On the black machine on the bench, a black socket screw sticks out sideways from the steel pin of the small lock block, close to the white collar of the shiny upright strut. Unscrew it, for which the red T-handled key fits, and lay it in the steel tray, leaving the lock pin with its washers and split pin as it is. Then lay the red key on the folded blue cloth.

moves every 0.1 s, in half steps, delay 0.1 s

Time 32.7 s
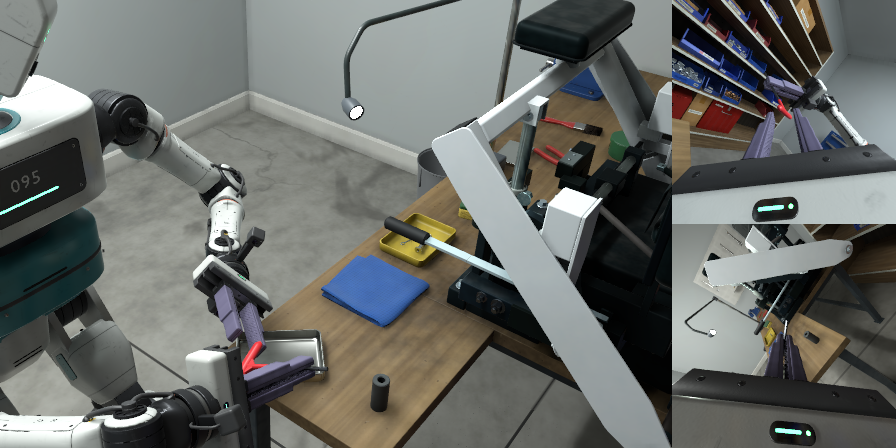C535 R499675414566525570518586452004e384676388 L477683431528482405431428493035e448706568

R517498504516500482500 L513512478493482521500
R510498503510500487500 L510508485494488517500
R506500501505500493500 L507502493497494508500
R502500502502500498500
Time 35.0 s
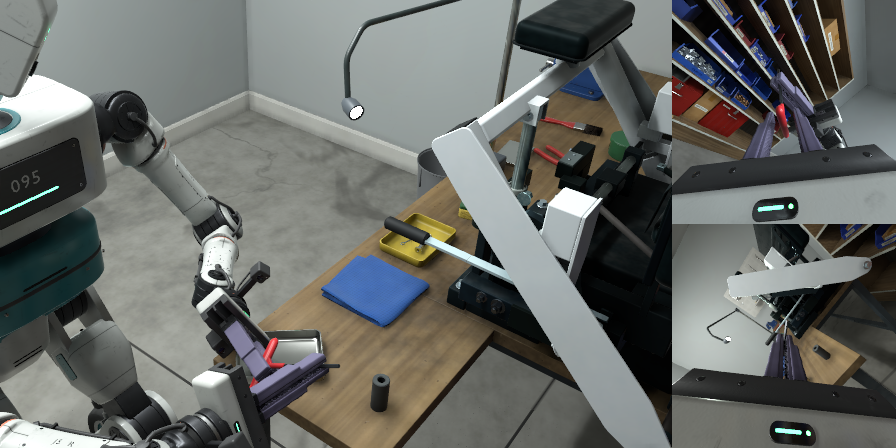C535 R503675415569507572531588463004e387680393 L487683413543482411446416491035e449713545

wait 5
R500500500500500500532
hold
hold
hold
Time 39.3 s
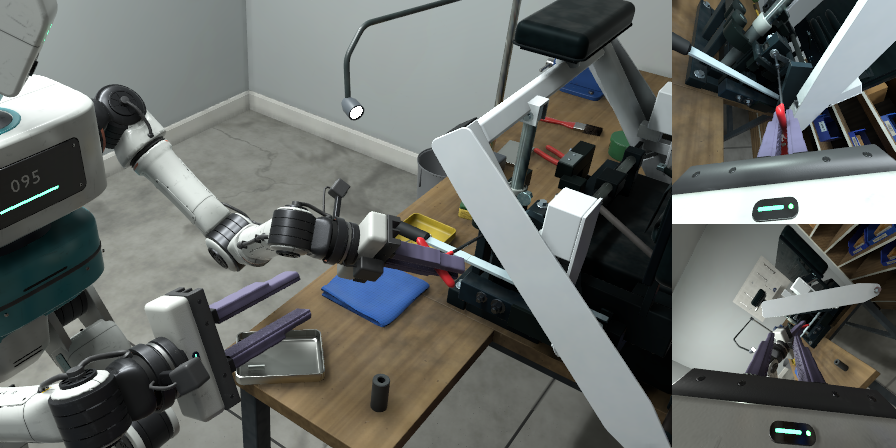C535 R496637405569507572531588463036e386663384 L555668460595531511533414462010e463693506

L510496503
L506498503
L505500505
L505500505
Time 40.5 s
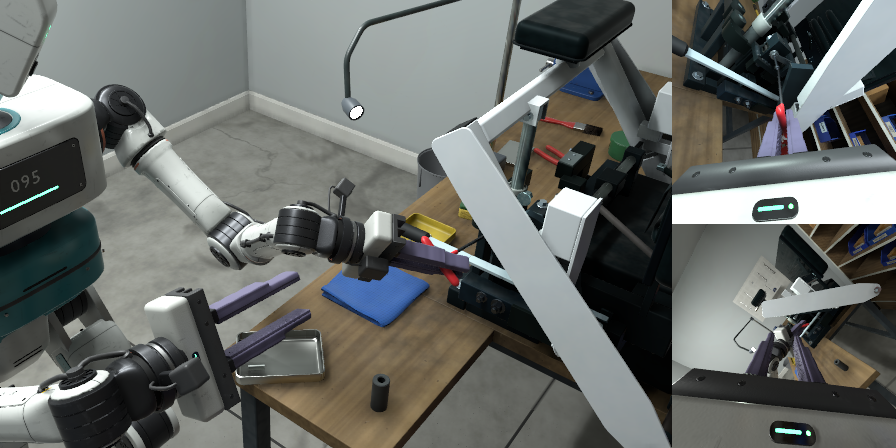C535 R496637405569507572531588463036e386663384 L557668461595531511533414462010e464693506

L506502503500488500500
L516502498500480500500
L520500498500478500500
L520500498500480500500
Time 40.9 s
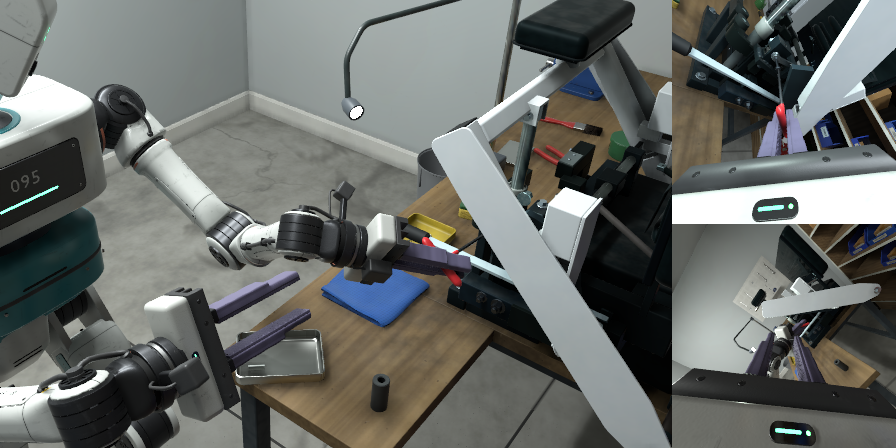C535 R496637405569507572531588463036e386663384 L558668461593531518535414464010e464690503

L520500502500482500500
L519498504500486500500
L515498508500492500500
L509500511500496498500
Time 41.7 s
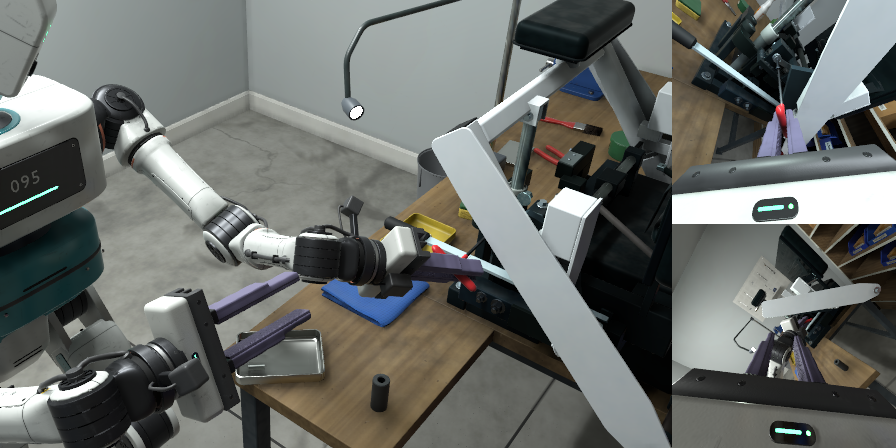C535 R496637405569507572531588463036e386663384 L561668459590530531539413470010e465682495

L496500499500502500500
L486500500500512500500
L478500505500522500500
L479500511500526500500
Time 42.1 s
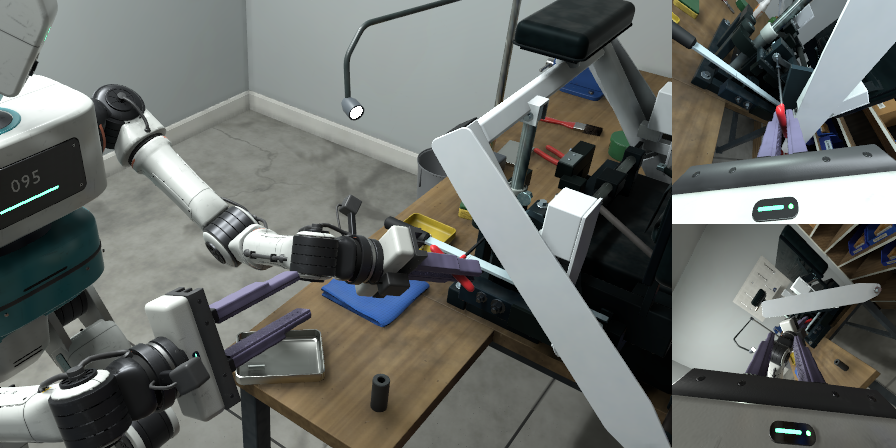C535 R496637405569507572531588463036e386663384 L560668459591530527538413468010e464684497

L481500510500524500500
L487500506500516500500
hold
hold
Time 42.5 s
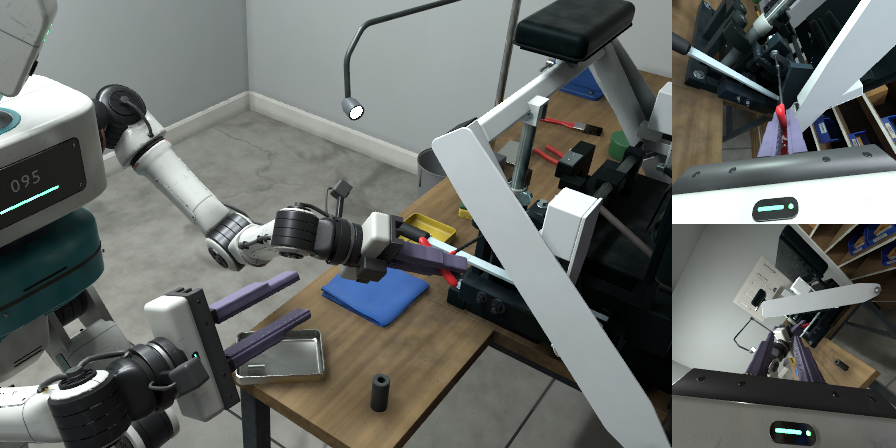C535 R496637405569507572531588463036e386663384 L556668460595530511532413462010e464693506

hold
hold
hold
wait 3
L504498501505500505500
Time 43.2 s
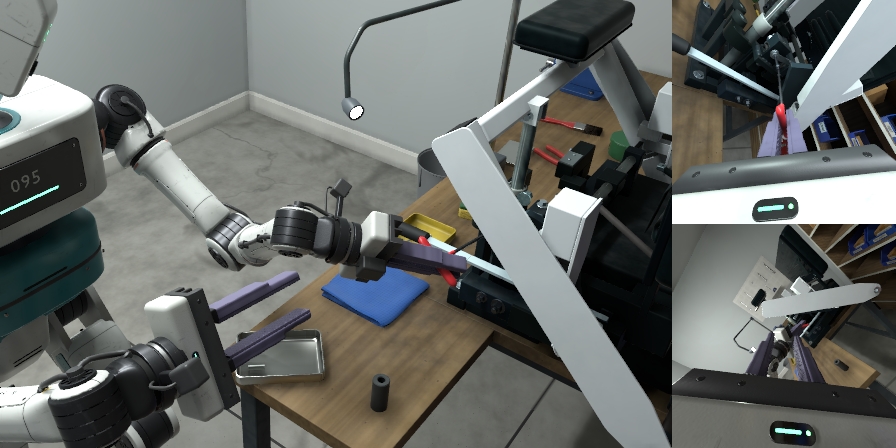C535 R496637405569507572531588463036e386663384 L556668460595530511532413462010e464693506

L506496501507500509500
L504496503505500507500
L505500505
hold
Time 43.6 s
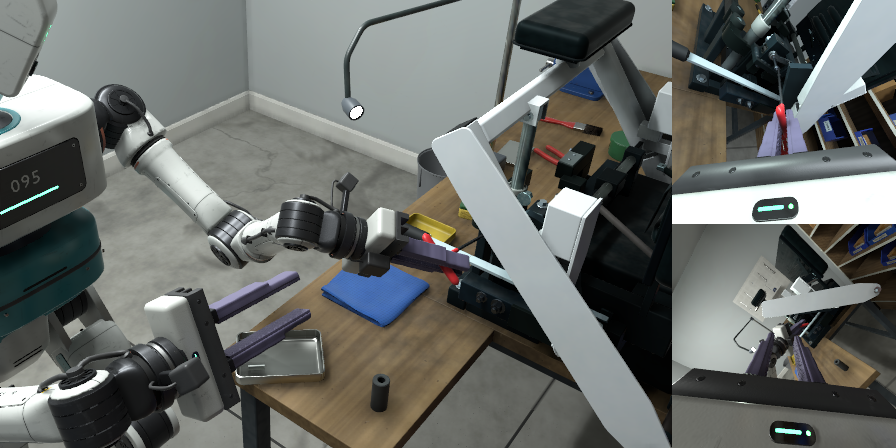C535 R496637405569507572531588463036e386663384 L557668461593534513536416459010e465690505

L502506504
L500508504
hold
L500500504
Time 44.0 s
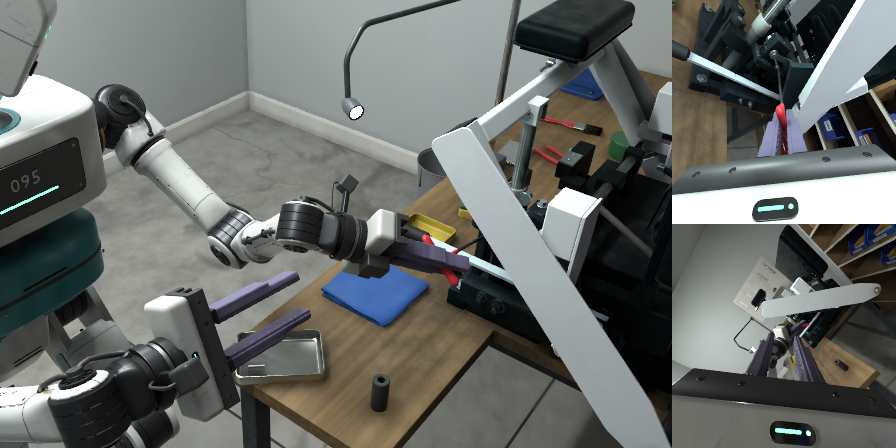C535 R496637405569507572531588463036e386663384 L557669461593534512536416459010e465691505

L500496504
L499496506
L499498506500496500500
L506502503502490500500
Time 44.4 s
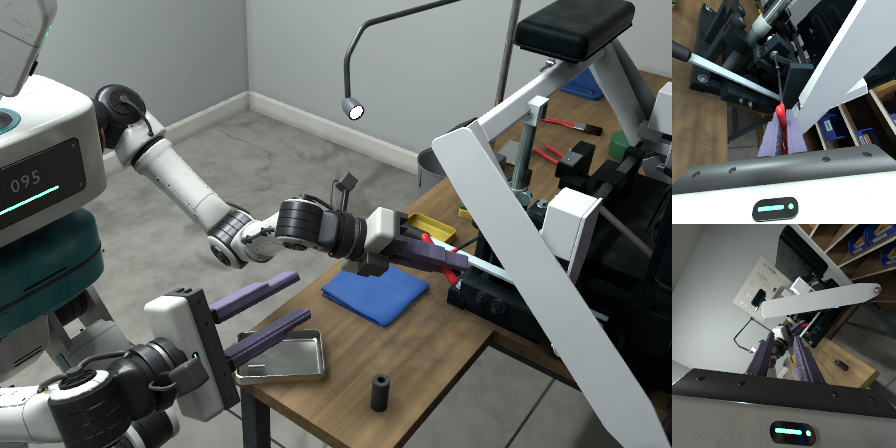C535 R496637405569507572531588463036e386663384 L557668462593535512537416459010e465691505

L514502496502482498500
L520500496500478498500
L519500494500480500500
L518500496500484500500
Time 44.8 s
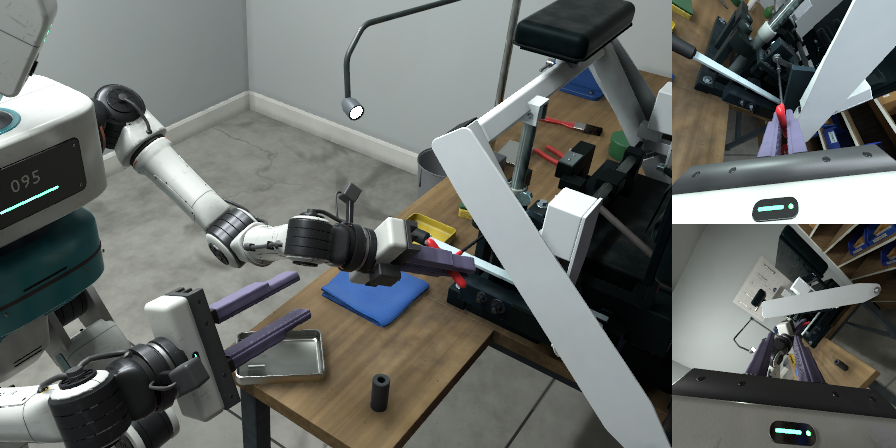C535 R496637405569507572531588463036e386663384 L560669461591534525541416464010e465686500

L516500496500488498500
L510500499500494500500
L504500501500498500500
hold
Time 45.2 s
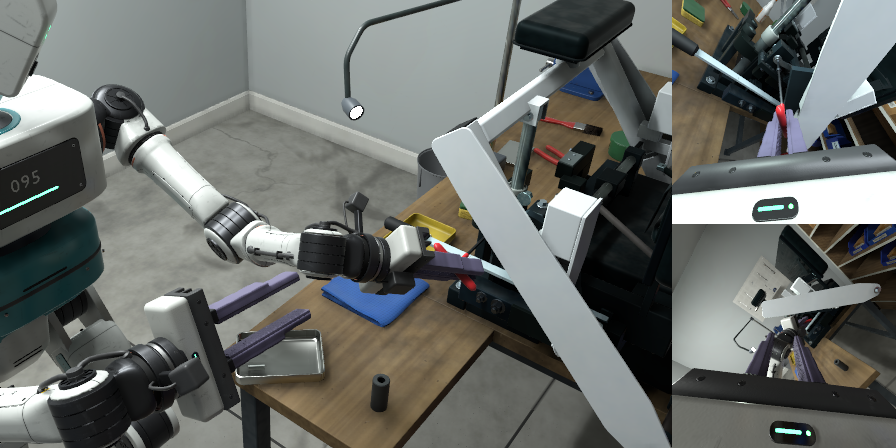C535 R496637405569507572531588463036e386663384 L562669460588534532544417467010e465680495

hold
L504496501473496481500
L504492500445490460500
L504494501421486449500
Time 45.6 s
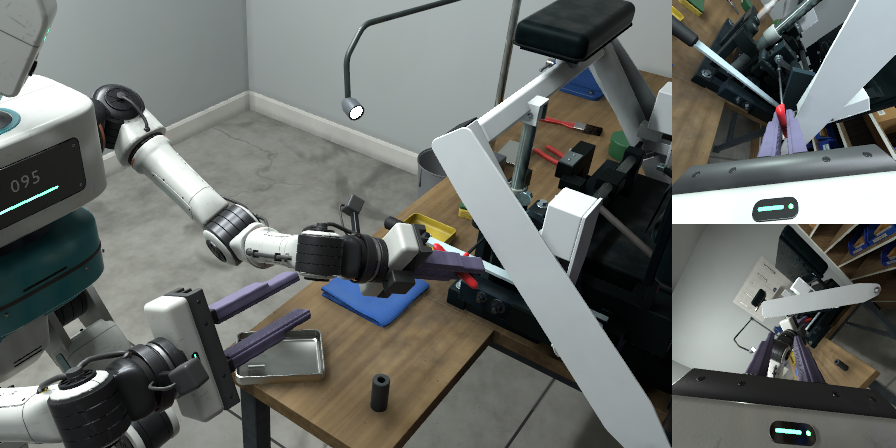C535 R496637405569507572531588463036e386663384 L562668460590531531539412474010e465681495

L504494501407484449500
L506494503404486455500
L505494505407488461500
L505494505413490464500
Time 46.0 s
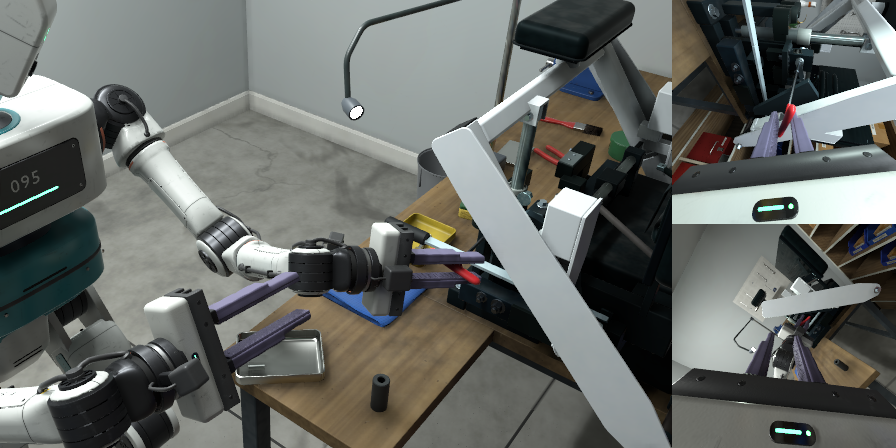C535 R496637405569507572531588463036e386663384 L562667459595516528505407537024e461689497

L505492505419492464500
L505490507431494464500
L505488509439496463500
L503486512441498461500
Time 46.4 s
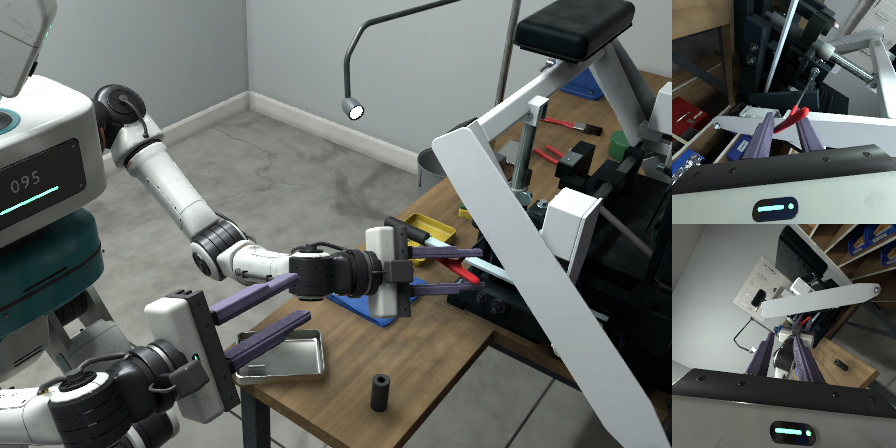C535 R496637405569506572531588463036e386663384 L563667458595515529492425566040e459689495

L504484514447500460500
L502486516457502463500
L502488516464502468500
hold
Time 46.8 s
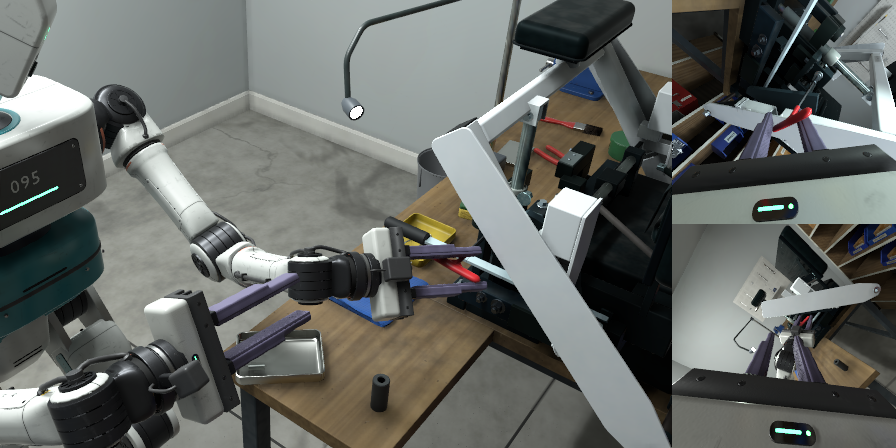C535 R496637405569506572531588463036e386663384 L563666458595512528486435575042e458690495

hold
hold
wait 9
L502490516467502474500
L502488516460502467500
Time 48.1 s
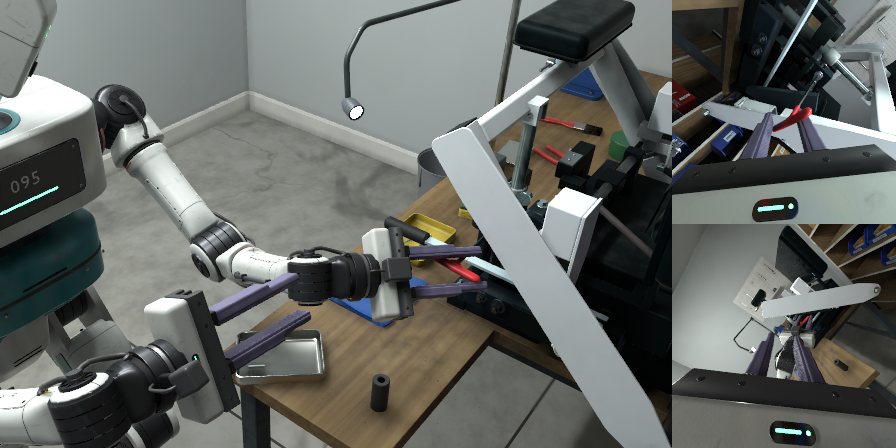C535 R496637405569506572531588463036e386663384 L563666458595511528486435575042e458690495

L502486516451502460500
L502486516448502456500
L502488516448502458500
L502488518448504458500
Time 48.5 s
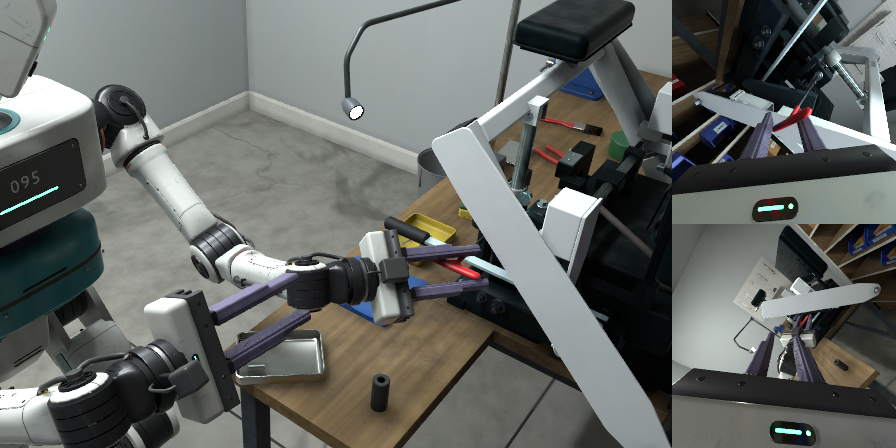C535 R496637405569506572531588463036e386663384 L563665458596503527479445581042e458692497

L502490518449504460500
L502494518458504471500
hold
hold
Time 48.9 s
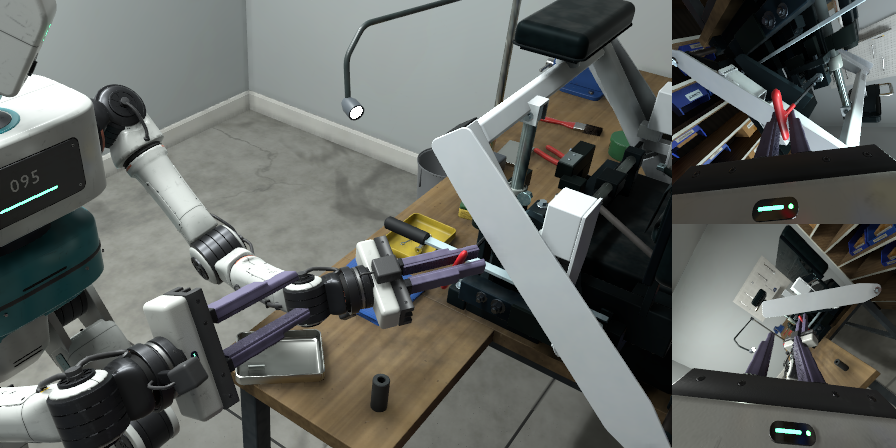C535 R495637405569507572531587463036e386663384 L562662459596487526471470591015e457696500

L507506507494500501500
L507506507498500500500
L507504507518494498500
L505500507540490495500
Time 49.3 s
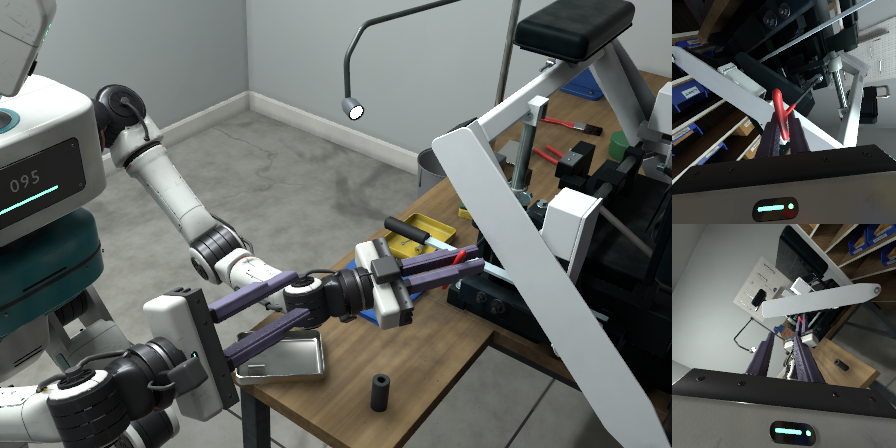C535 R495637405569507572531588463036e386663384 L562662459595487527470472591014e457696500

L505498507550486496500
L507496509552484498500
L507496509554482497500
L505496509552480500500
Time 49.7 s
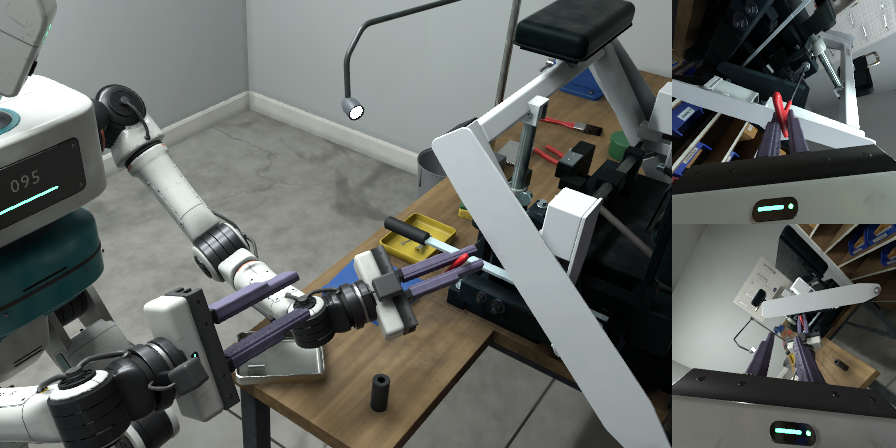C535 R495637405569507572531588463036e386663384 L561661459591474531460446574012e459694500

L505494511548476500500
L503494512544476501500
L505496509529486503500
hold
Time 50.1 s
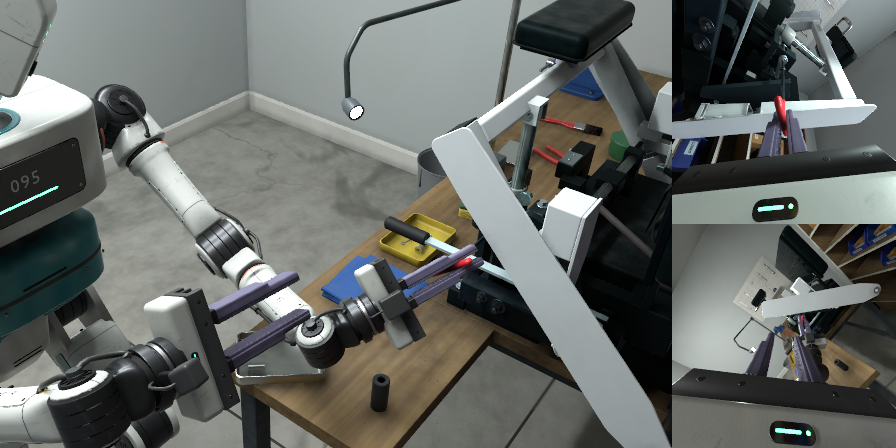C535 R496637405569507572531588463036e386663384 L561661460586462535449426544010e460691498

hold
hold
L505496505501502494500
L504492501500508486500
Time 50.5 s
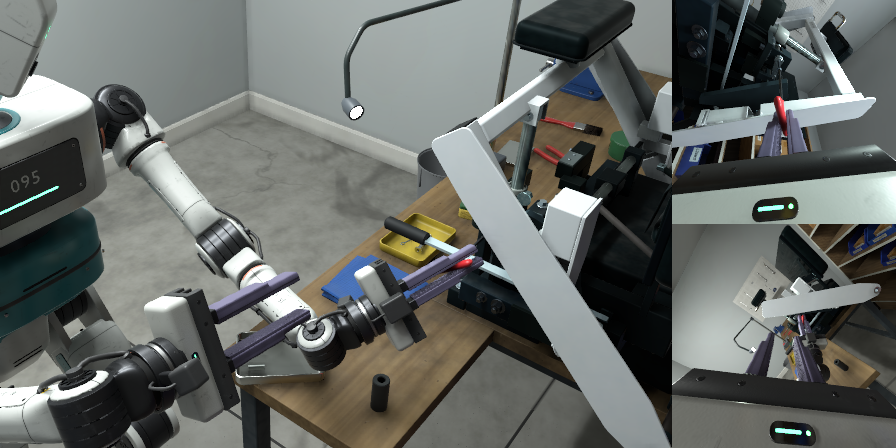C535 R496637405569507572531588463036e386663384 L561660460585461535449424541010e460690498

L506486499500512480500
L506482497501514476500
L504482498501514474500
L502480500501514472500
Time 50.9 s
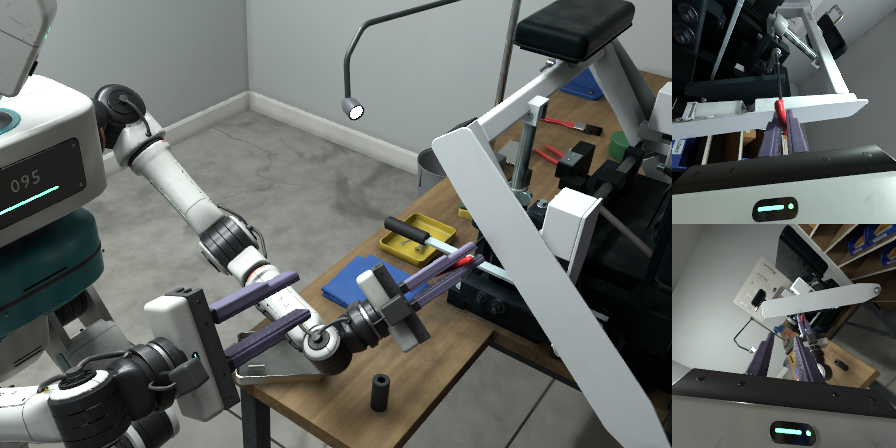C535 R496637405569507572531588463036e386663384 L561659459582451531442431545010e462690499

L502482500501512474500
L502486500501512478500
L500488502498506484500
L500492504495500493500
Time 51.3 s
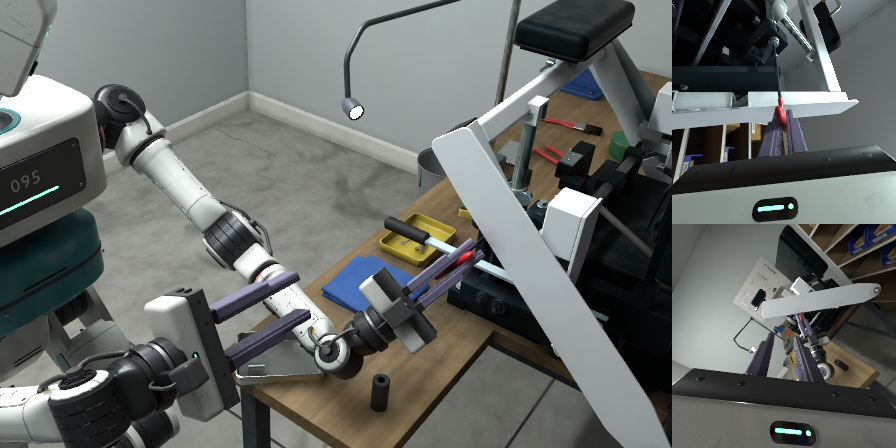C535 R496637405569507572531588463036e386663384 L560656458574437525435443550010e464688500

L500494504496498497500
hold
hold
L502498500500498502500
